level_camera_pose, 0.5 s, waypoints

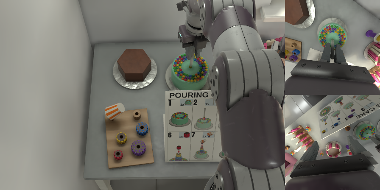R 342 698 446, 0 100 0, -95 0 32, 94. L 131 853 621, 0 100 -1, 96 0 27, 18. Base. Camera 1004, -3 87 48, 100 3 0
R585674361500600500405500532094 L533713405500600499596500527018 B500500500

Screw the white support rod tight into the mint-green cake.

R585674361500600500405500531094 L533713405500600500568500573018
